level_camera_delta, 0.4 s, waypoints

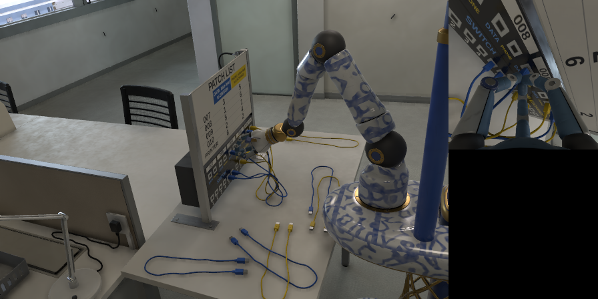R -34 754 1386, -80 48 36, 14 -44 89, 3, tips 0 -11 146, 4 3 143, -11 5 146. Base. Camera 938, -6 47 88, 99 12 0

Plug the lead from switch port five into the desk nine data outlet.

R486501504500500501498t500505498i499499500m508497496 B500500500
